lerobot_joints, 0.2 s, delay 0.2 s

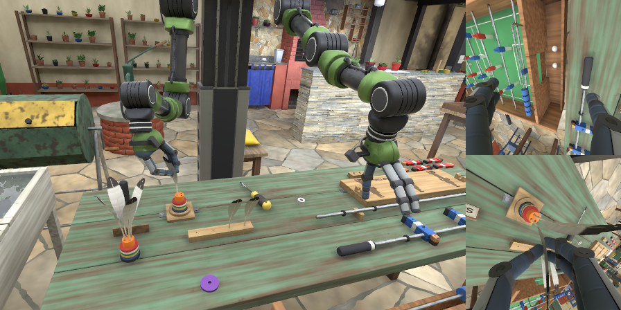R joints 20 5 110 8 -95 -142, 488 -284 178, -6 54 -84, -63 63 45, 0, tips 0 -7 145, 12 7 147, -12 7 146. L joints -5 65 21 -8 -102 1, 803 189 237, 41 10 -91, -91 13 -40, 126, tips 0 75 145, 12 -74 147, -12 -74 147. Torso joints 756. Base. Camera 1215 -296 571, -87 24 -42, 24 97 6
{"right_j1.pos": 20.3, "right_j2.pos": 5.3, "right_j3.pos": 109.9, "right_j4.pos": 7.7, "right_j5.pos": -95.4, "right_j6.pos": -142.3, "right_grip.pos": 0, "right_thumb_x.pos": 0.0, "right_thumb_y.pos": -7.2, "right_thumb_z.pos": 144.8, "right_index_x.pos": 11.5, "right_index_y.pos": 6.9, "right_index_z.pos": 146.7, "right_middle_x.pos": -11.5, "right_middle_y.pos": 7.1, "right_middle_z.pos": 146.5, "left_j1.pos": -5.1, "left_j2.pos": 64.9, "left_j3.pos": 20.9, "left_j4.pos": -7.7, "left_j5.pos": -102.0, "left_j6.pos": 1.4, "left_grip.pos": 100, "left_thumb_x.pos": 0.0, "left_thumb_y.pos": 75.2, "left_thumb_z.pos": 145.4, "left_index_x.pos": 11.5, "left_index_y.pos": -74.1, "left_index_z.pos": 146.5, "left_middle_x.pos": -11.5, "left_middle_y.pos": -74.1, "left_middle_z.pos": 146.5, "t1.pos": 755.5, "forward.pos": 0.0, "left.pos": 0.0, "turn_left.pos": 0.0}

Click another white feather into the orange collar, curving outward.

{"right_j1.pos": 20.5, "right_j2.pos": -2.1, "right_j3.pos": 118.4, "right_j4.pos": -2.9, "right_j5.pos": -95.4, "right_j6.pos": -115.3, "right_grip.pos": 0, "right_thumb_x.pos": 0.0, "right_thumb_y.pos": 4.4, "right_thumb_z.pos": 139.3, "right_index_x.pos": 11.5, "right_index_y.pos": -3.9, "right_index_z.pos": 142.0, "right_middle_x.pos": -11.5, "right_middle_y.pos": -3.7, "right_middle_z.pos": 141.6, "left_j1.pos": -5.1, "left_j2.pos": 64.9, "left_j3.pos": 20.9, "left_j4.pos": -7.7, "left_j5.pos": -102.0, "left_j6.pos": 1.4, "left_grip.pos": 100, "left_thumb_x.pos": 0.0, "left_thumb_y.pos": 75.2, "left_thumb_z.pos": 145.4, "left_index_x.pos": 11.5, "left_index_y.pos": -74.1, "left_index_z.pos": 146.5, "left_middle_x.pos": -11.5, "left_middle_y.pos": -74.1, "left_middle_z.pos": 146.5, "t1.pos": 755.6, "forward.pos": 0.1, "left.pos": 0.1, "turn_left.pos": 0.0}
